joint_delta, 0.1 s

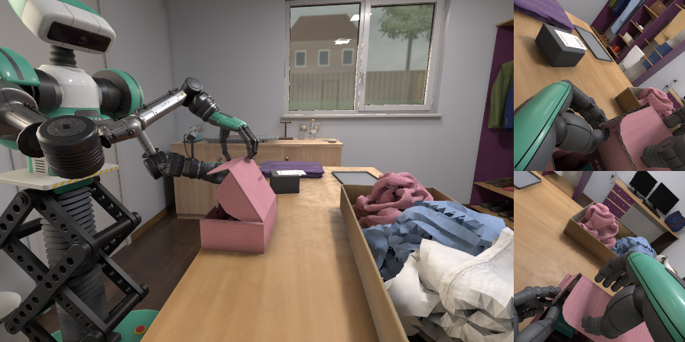R joints 70 15 -63 101 27 -89 61, 540 57 1006, 14 7 -99, 98 11 14, 52, tips 15 12 125, 21 79 125, 4 80 125, -12 80 121, -28 82 109. L joints 19 21 -47 112 -46 -79 157, 544 105 927, 93 -28 -25, -26 -96 8, 0, tips 15 -38 124, 20 -51 125, 4 -53 126, -12 -46 121, -28 -50 110. Torso joints 264. Base. Camera 750 -716 1131, -20 96 -21, 98 20 -1

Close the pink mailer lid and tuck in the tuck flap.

R492494496465499525489498t500502500i500501500m500501500r500501500 L500501501501502501499500t501481493i499513494m500504498r500500500
